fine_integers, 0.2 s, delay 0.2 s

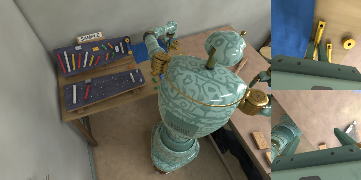R 389 -311 175, 1 1 -100, 56 -83 0, 110. L 576 410 14, 0 0 -100, 77 -63 0, 13. Base. Camera -538 -31 1120, 43 33 -84, 55 -84 -5
38865,-31067,17540,-29997,-9233,-179,11000,57555,40961,1436,28377,13420,-37,1323,0,0,0

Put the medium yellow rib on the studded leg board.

38861,-31053,17546,-29997,-9232,-178,11000,57558,40950,7094,28380,13425,-36,22,0,3,-1
